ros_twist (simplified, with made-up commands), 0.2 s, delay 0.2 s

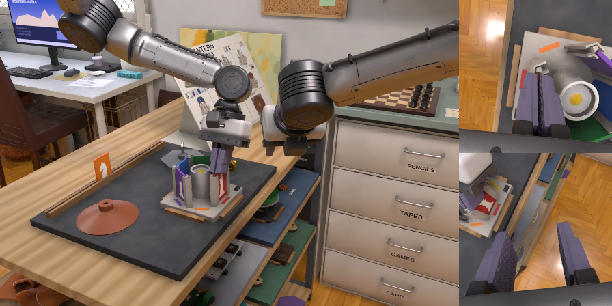R 302 -69 208, 50 46 -74, 68 -73 0, 44. L 301 83 114, -42 -8 -91, -18 98 0, 3. Base. Camera -287 -407 513, 71 56 -43, 61 -79 -2

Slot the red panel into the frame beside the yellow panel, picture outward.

right_twist: {linear: {x: 0.000, y: 0.000, z: 0.000}, angular: {x: 0.00, y: 0.00, z: 0.00}}
right_gripper: {position: 0.044}
left_twist: {linear: {x: 0.000, y: 0.000, z: 0.000}, angular: {x: 0.00, y: 0.00, z: 0.00}}
left_gripper: {position: 0.015}
cmd_vel: {linear: {x: 0.000, y: 0.000}, angular: {z: 0.00}}
